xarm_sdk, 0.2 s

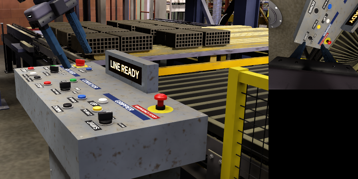R 441 -222 1147, 30 -31 -90, 84 -36 40, 70. Camera -408 -657 1309, 92 29 -26, 30 -95 0
arm.set_servo_cartesian([440.8, -222.4, 1147.4, 155.8, 9.1, 63.0])
arm.set_gripper_position(465)

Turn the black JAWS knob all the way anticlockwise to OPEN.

arm.set_servo_cartesian([445.0, -235.5, 1124.5, 156.0, -0.9, 39.5])
arm.set_gripper_position(392)
